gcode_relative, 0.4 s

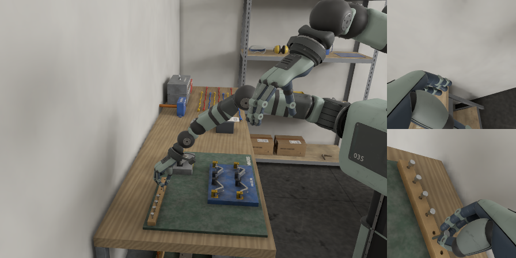R 591 -514 938, 1 0 -100, 100 -10 1, 4, tips 13 30 104, 20 47 105, 5 47 105, -8 34 49. L 567 58 1415, 0 0 -100, -100 0 0, 81, tips 13 10 103, 18 -89 104, 3 -89 105, -11 -90 102. Base. Camera 951 507 1613, -40 -84 -38, -90 43 2

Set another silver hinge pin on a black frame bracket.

T1 G91 G1 X-84.8 Y8.0 Z11.1 A0.4 B-0.6 C0.0 S0.0
T1 M100 (ring) 0.0 0.5 -1.5
